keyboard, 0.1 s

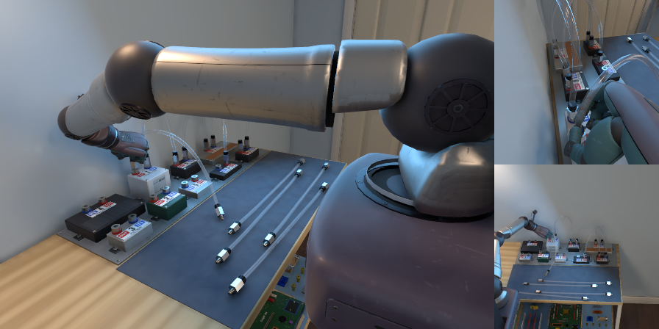R -348 327 813, -30 81 51, 86 -1 51, 0, tips 19 35 104, 19 55 107, 6 43 71, -10 40 63, -21 39 57. Base. Camera 451, -1 40 91, 100 3 0

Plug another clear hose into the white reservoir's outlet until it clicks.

> f3 middle 0 0 -1 ring 0 0 -1
